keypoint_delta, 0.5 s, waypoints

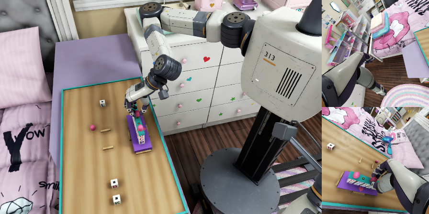R -84 661 611, -3 100 0, -100 -3 -6, 13, tips 15 32 124, 21 59 125, 4 60 125, -13 54 122, -28 56 109. L 177 453 105, 0 100 0, 77 0 64, 96, tips 15 12 123, 21 -106 124, 4 -106 125, -13 -107 122, -28 -104 102. Base. Camera 1546, 1 72 70, 100 -1 0

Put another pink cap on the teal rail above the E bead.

R498505500489500497514501498t500507498i500495498m500497499r500501500l500500500 L500500500
